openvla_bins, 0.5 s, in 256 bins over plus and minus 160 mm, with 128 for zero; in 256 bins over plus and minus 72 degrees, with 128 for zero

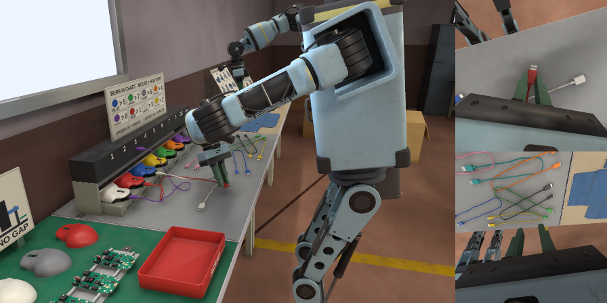R 69 -275 1556, 17 93 33, 9 -34 93, 30. L -15 105 1116, 31 95 4, -70 26 -66, 16. Base. Camera 526, -1 -94 -35

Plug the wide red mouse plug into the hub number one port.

128 128 128 128 128 128 69 79 102 100 127 51 100 0 128 128 128
